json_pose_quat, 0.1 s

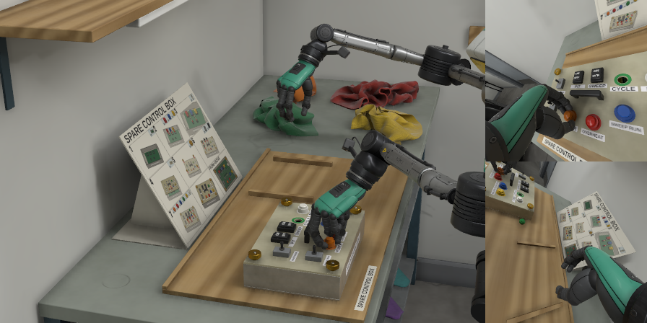R 662 -198 185, 0 -1 -100, 54 84 -1, 37, tips 15 21 124, 23 72 125, 6 73 125, -10 40 66, -21 39 60. L 463 298 91, 0 0 -100, -77 -64 0, 18, tips 15 -30 125, 24 -63 126, 7 -63 126, -11 -42 56, -22 -42 51. Base. Camera 162 1782 898, 29 -88 -38, -95 -31 -2
{"right": {"position": [0.662, -0.198, 0.185], "rotation": [0.000, -0.282, -0.959, 0.003], "gripper": 0.037, "thumb": [0.015, 0.021, 0.124], "index": [0.023, 0.072, 0.125], "middle": [0.006, 0.073, 0.125], "ring": [-0.010, 0.040, 0.066], "little": [-0.021, 0.039, 0.060]}, "left": {"position": [0.463, 0.298, 0.091], "rotation": [0.000, -0.905, 0.426, 0.002], "gripper": 0.018, "thumb": [0.015, -0.030, 0.125], "index": [0.024, -0.063, 0.126], "middle": [0.007, -0.063, 0.126], "ring": [-0.011, -0.042, 0.056], "little": [-0.022, -0.042, 0.051]}, "base": [0.000, 0.000, 0.000]}

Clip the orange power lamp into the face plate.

{"right": {"index": [0.023, 0.073, 0.125], "little": [-0.021, 0.039, 0.059]}, "left": {"position": [0.463, 0.298, 0.092], "gripper": 0.020, "index": [0.024, -0.065, 0.126], "middle": [0.007, -0.065, 0.126], "little": [-0.021, -0.041, 0.052]}}
